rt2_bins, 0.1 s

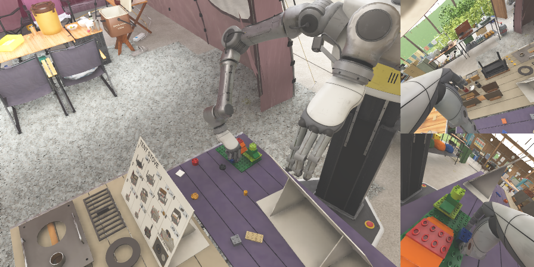R 336 -404 26, 0 1 -100, 19 98 1, 18, tips 15 26 134, 17 72 135, 7 49 67, -11 46 60. L 659 45 623, 0 0 -100, -100 0 0, 104, tips 9 10 133, 25 -112 135, 7 -113 135, -11 -113 131. Base. Camera 1090 191 1057, -51 -54 -67, -68 73 -7

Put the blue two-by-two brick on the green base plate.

0 128 129 135 128 128 128 211 128 127 128 128 128 128 128 128 128 128 128 128 128 128 128 128 128 128 0 128 128 128 128 128 128 128 128 128 128 128 128 128 128 128
